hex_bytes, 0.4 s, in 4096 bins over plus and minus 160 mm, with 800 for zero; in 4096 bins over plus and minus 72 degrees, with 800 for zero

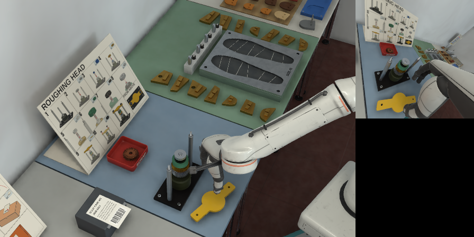R 106 1196 876, 0 100 0, -19 0 98, 84, tips 21 14 177, 34 119 178, 9 119 178, -14 57 94, -30 56 84. Base. Camera 1350, 0 73 68, 100 0 0

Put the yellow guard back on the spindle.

79B796BCE7FE8054F7621800800800800800800800800800800800800800800800800800800
